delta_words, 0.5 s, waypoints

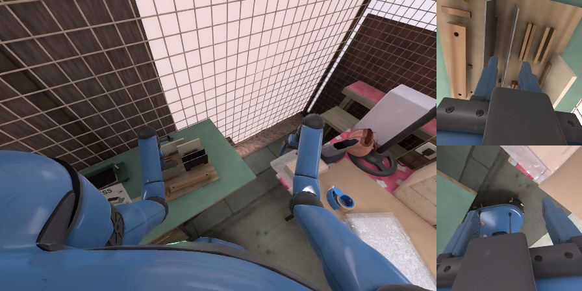R 369 677 439, 0 100 0, 97 0 -24, 94. L -308 752 448, 0 100 0, -43 0 90, 34. Base. Camera 903, 0 81 59, 100 0 0

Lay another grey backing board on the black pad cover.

R right 0 L down 30 near 1 tipaway 0 B500500500
